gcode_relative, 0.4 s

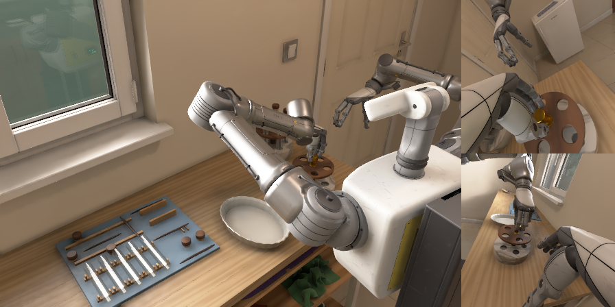R 559 -367 1025, -24 28 -93, 35 92 18, 104, tips 9 -10 133, 25 112 135, 6 113 135, -11 113 131. L 506 -137 990, -1 1 -100, -36 93 1, 30, tips 15 -27 134, 26 -73 135, 6 -73 136, -11 -45 65. Base. Camera -424 741 1799, 73 -42 -54, -50 -86 -1

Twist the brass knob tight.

T1 G91 G1 X-0.1 Y-0.3 Z0.0
T2 G91 G1 X1.4 Y-0.7 Z0.0 A0.0 B-0.2 C48.5 S29.7
T2 M100 (ring) 0.0 2.5 3.8
